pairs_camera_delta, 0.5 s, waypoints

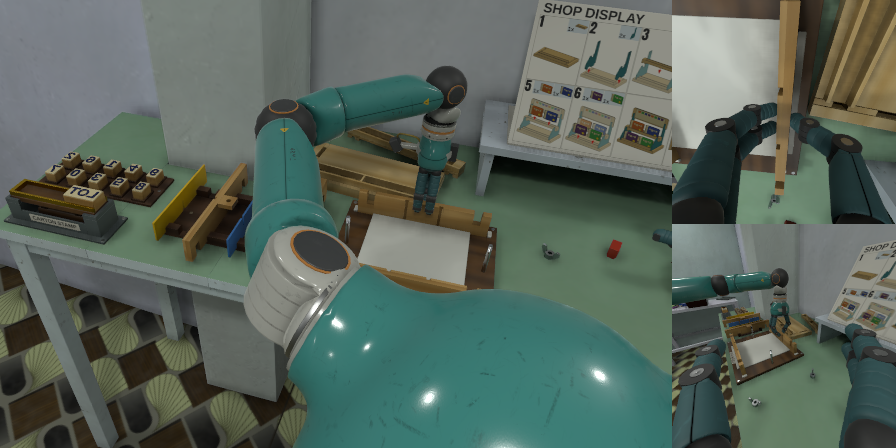R 484 -14 756, -72 -41 56, 70 -42 58, 126, tips 0 -75 146, 12 74 147, -12 74 147. L 173 -42 1065, -6 82 57, 25 -54 80, 10, tips 0 13 145, 12 -13 146, -12 -13 147. Base. Camera 691, 5 -78 -63

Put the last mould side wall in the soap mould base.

R: position x=+0 y=+0 z=+0 | L: position x=+0 y=+1 z=+1 grip=+13 thumb thumb_x=+0 thumb_y=+6 thumb_z=+0 index index_x=+0 index_y=-5 index_z=+0 middle middle_x=+0 middle_y=-5 middle_z=+0 | base forward=-1 left=+0 turn_left=+0.0
